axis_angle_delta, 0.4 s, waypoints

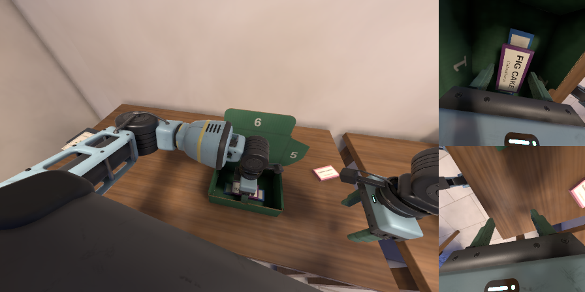R 391 -248 145, 0 1 -100, 100 -1 0, 76. L 433 23 38, 0 1 -100, -99 -14 0, 73. Base. Head 20 48. Camera 173 27 542, 63 23 -74, 34 -94 0

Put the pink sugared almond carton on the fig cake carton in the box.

right position: 7.3 -0.8 -0.9; rotation: 0.00 0.01 1.00 10.6
left position: -0.5 0.8 7.2; rotation: -0.15 -0.13 -0.98 0.5
